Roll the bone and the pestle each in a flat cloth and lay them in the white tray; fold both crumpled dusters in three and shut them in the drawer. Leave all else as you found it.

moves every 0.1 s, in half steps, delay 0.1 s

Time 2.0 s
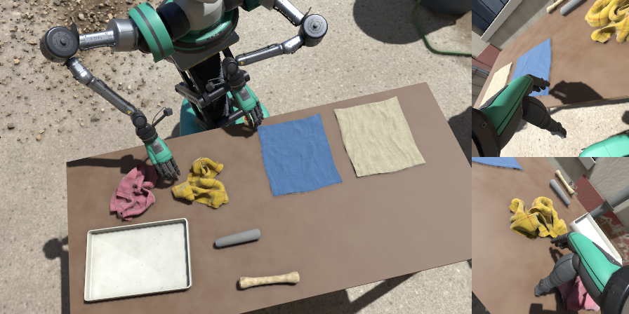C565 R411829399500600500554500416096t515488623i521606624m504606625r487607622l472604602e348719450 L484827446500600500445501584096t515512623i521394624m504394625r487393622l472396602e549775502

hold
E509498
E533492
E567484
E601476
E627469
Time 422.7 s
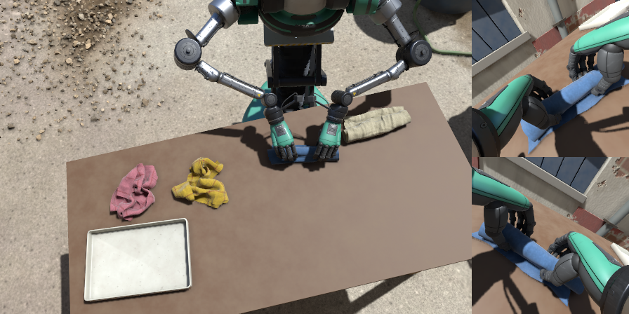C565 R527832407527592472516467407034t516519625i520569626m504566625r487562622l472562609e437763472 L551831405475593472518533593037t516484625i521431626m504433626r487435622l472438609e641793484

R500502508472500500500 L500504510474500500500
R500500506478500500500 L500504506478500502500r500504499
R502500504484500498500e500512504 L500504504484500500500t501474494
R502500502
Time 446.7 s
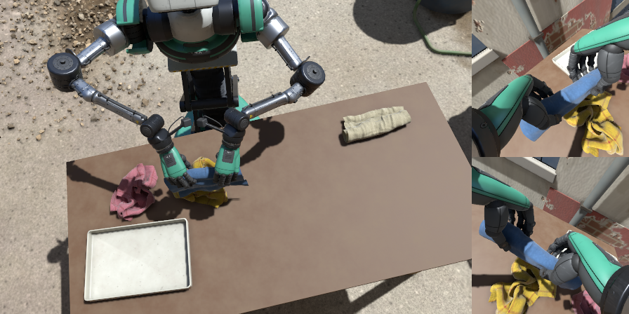C565 R438795370528596502523495403032t517520625i521568626m504566626r488562622l473561610e347736437 L462794371475597498511504599036t516485625i520432626m504434626r488437622l472440609e539775449

B502489502
B502489502
B503489501
B503489501
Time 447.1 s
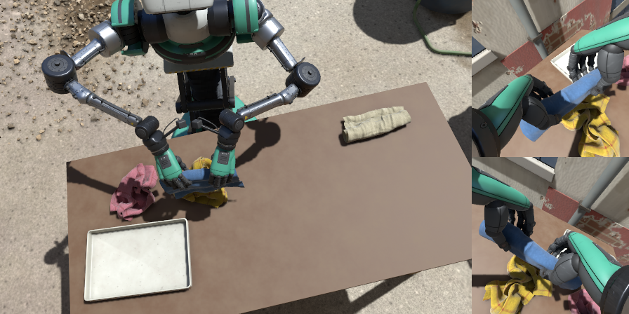C565 R435795369528596502524495403032t517520625i521568626m504566626r488562622l473561610e343736435 L458794370475597498510504599036t516485625i520432626m504434626r488437622l472440609e535775448

B503489501
B502489501
B502490501
B502490501
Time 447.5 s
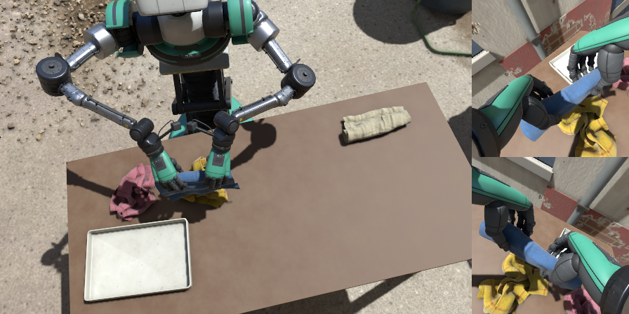C565 R431796368528596502524495403032t517520625i521568626m504566626r488562622l473561610e338736434 L454794368475597498510504599036t516485625i520432626m504434626r488437622l472440609e531775447

B502491501
B502491501
B502492501
B502493501
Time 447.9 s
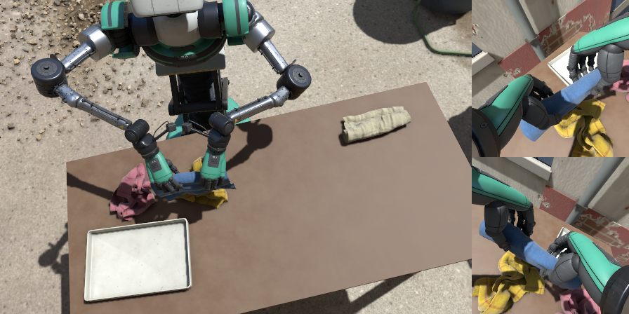C565 R427795367528596502524495403032t517520625i521568626m504566626r488562622l473561610e335736432 L451794367475597498510504599036t516485625i520432626m504434626r488437622l472440609e528775446

B501494500
B501494500
B501495501
B501496501
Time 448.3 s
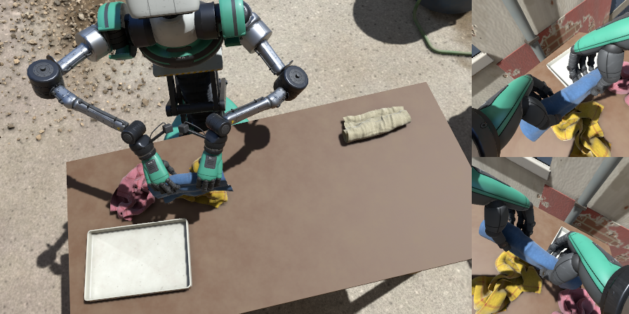C565 R425795366527596502524495403032t517520625i521568626m504566626r488562622l473561610e332736431 L449794367475597498510504599036t516485625i520432626m504434626r488437622l472440609e525775446

B501497500
B500497500
hold
hold
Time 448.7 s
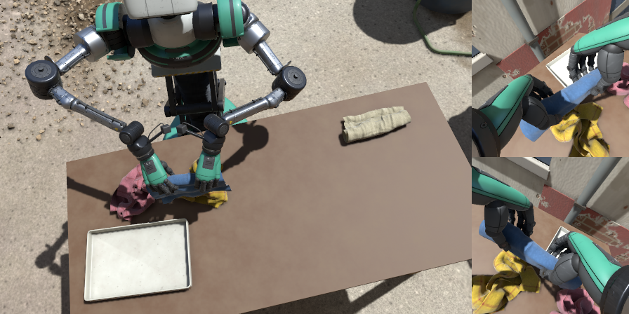C565 R424795365528596502524495403032t517520625i521568626m504566626r488562622l473561610e331736431 L447794366475597498509504599036t516485625i520432626m504434626r488437622l472440609e524775445

B501499500
hold
B501498500
B500497500
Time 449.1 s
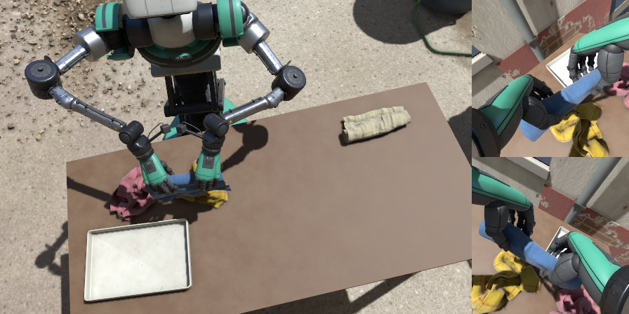C565 R423795365527596502525495403032t517520625i521568626m504566626r488562622l473561610e331736431 L447794366475597498509504599036t516485625i520432626m504434626r488437622l472440609e523775445

B501496500
B501495501
B501495501
B501494501
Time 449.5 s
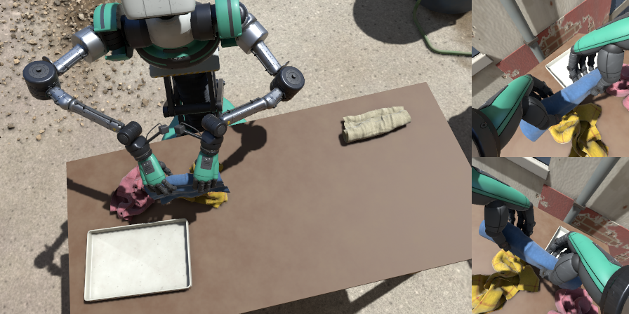C565 R422795365528596502525495403032t517520625i521568626m504566626r488562622l473561610e329736430 L446794366475597498509504599036t516485625i520432626m504434626r488437622l472440609e522775445

B502493500
B502492501
B502492501
B502491501
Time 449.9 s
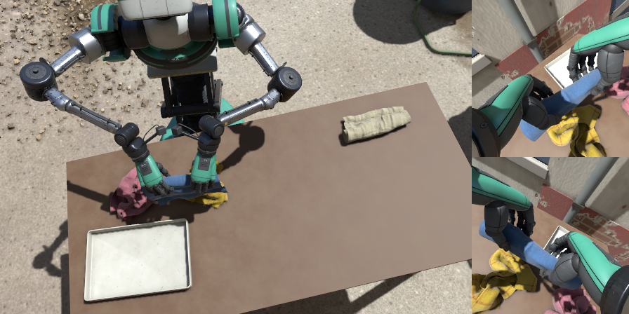C565 R420795364527596502525495403032t517520625i521568626m504566626r488562622l473561610e327736429 L444794365475597498509504599036t516485625i520432626m504434626r488437622l472440609e519775444

B502490501
B502490501
B502490501
B502490501
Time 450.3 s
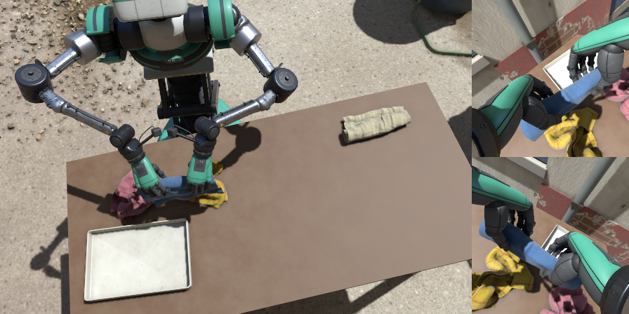C565 R416795363527596503525495403032t517520625i521568626m504566626r488562622l473561610e323736428 L440794364475597498509504600036t516485625i520432626m504434626r488437622l472440609e516775443

B502489501
B502489501
B503488501
B503488501
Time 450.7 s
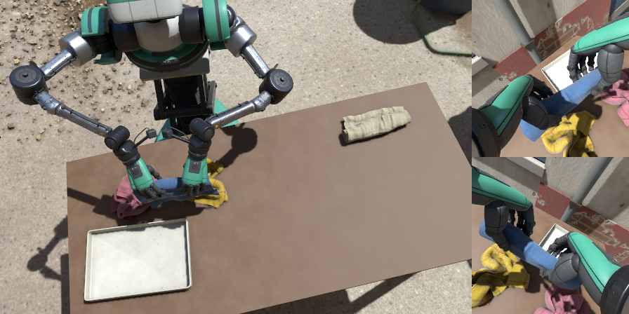C565 R413795362527596503525495403032t517520625i521568626m504566626r488562622l473561610e319736426 L436794363475597498509504600036t516485625i520432626m504434626r488437622l472440609e512775442

B503488501
B502489501
B502489502
B502489502
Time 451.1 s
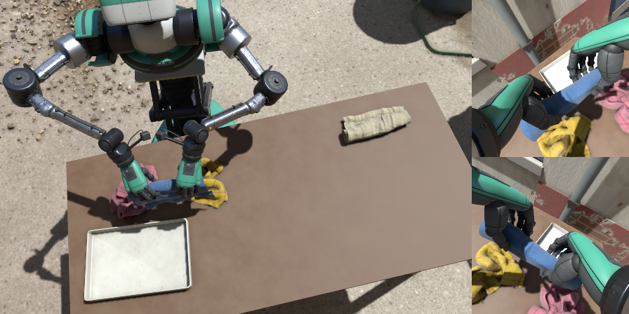C565 R408796360528596503526495403032t517520625i521568626m504566626r488562622l473561610e315736424 L432794361475597498508504600036t516485625i520432626m504434626r488437622l472440609e507775441

B503489501
B503490501
B502490501
B502491501
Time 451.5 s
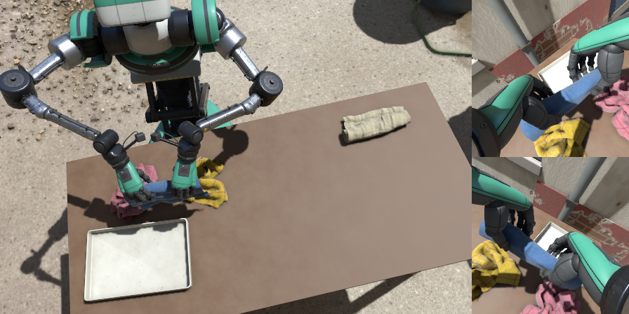C565 R405795359528596503526495404032t517520625i521568626m504566626r488562622l473561610e311736423 L428794360475597498508504600036t516485625i520432626m504434626r488437622l472440609e503775440

B502491501
B502492501
B501492501
B501493500
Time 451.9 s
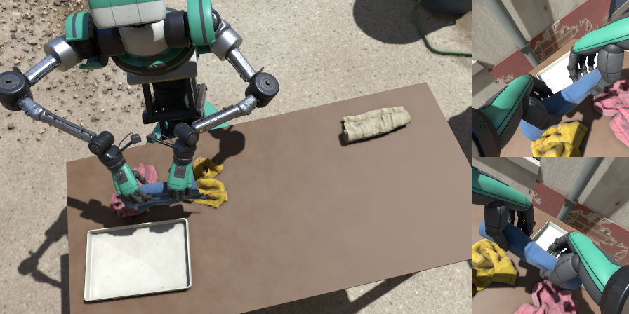C565 R402795358527596503526495404032t517520625i521568626m504566626r488562622l473561610e308736421 L425794359475597498508504600036t516485625i520432626m504434626r488437622l472440609e500775439

B501493500
B502494501
B501495501
B501496501
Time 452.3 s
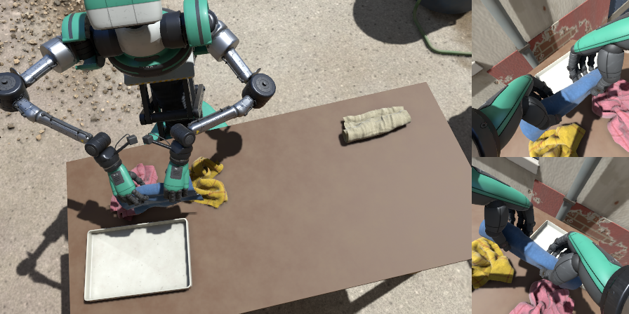C565 R399795357527596503526495404032t517520625i521568626m504566626r488562622l473561610e305736420 L423794358475597498507504600036t516485625i520432626m504434626r488437622l472440609e497775439

hold
B501498500
hold
hold
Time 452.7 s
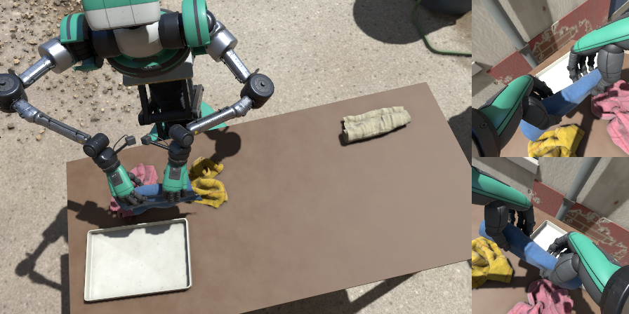C565 R398795357527596503527495404032t517520625i521568626m504566626r488562622l473561610e304736420 L422794358475597498507504600036t516485625i520432626m504434626r488437622l472440609e496775438

hold
B500498500
B500497500
B501496501
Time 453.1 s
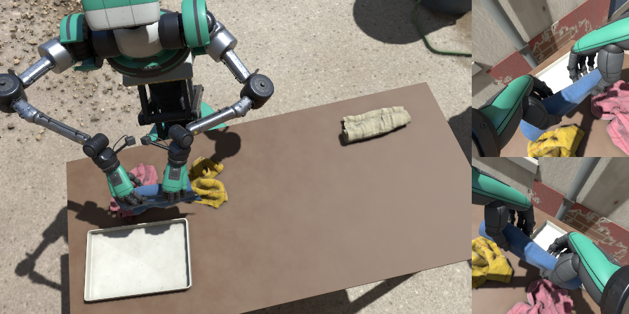C565 R398795356527596503527495404032t517520625i521568626m504566626r488562622l473561610e304736420 L422794358475597498507504600036t516485625i520432626m504434626r488437622l472440609e496775438

B501496501
B501495501
B501494500
B502493501
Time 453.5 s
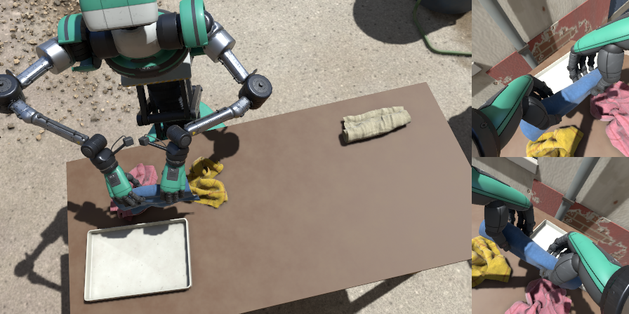C565 R396796356527596503527495404032t517520625i521568626m504566626r488562622l473561610e302736419 L420794357475597498507504600036t516485625i520432626m504434626r488437622l472440609e494775438

B502492501
B502492501
B502491500
B502491501
